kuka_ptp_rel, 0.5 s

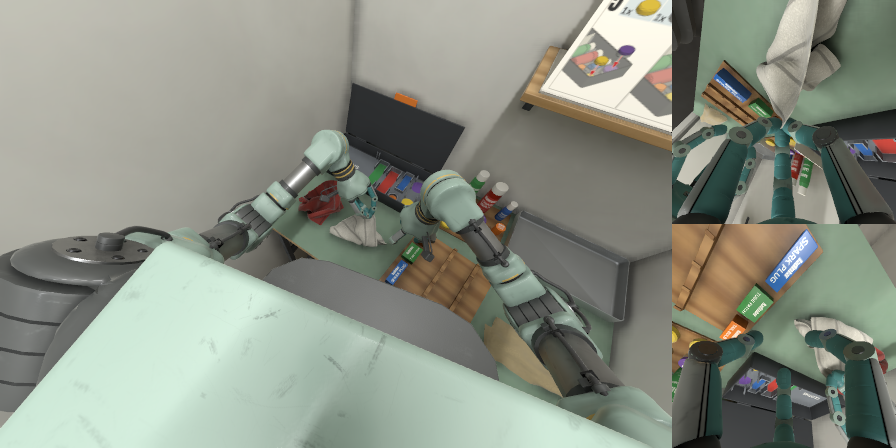R joints 40 17 -54 109 92 -136 31, 445 -42 937, 14 11 -98, 9 99 12, 55, tips 0 -35 147, 31 18 146, -30 18 146. L joints 32 18 -27 89 102 -119 -42, 486 80 920, -7 -54 -84, 43 74 -52, 0, tips 0 5 147, 7 -7 148, -3 -4 147. Torso joints 507. Base. Head 22 60. Camera 88 26 1525, 46 19 -87, 38 -93 0

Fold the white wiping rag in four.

R: PTP_REL {A1 -5.90, A2 0.78, A3 4.12, A4 5.62, A5 -9.36, A6 6.19, A7 -13.83}
L: PTP_REL {A1 -3.01, A2 2.28, A3 4.31, A4 13.91, A5 -4.31, A6 2.20, A7 8.29}
L: GRIP(29.7)
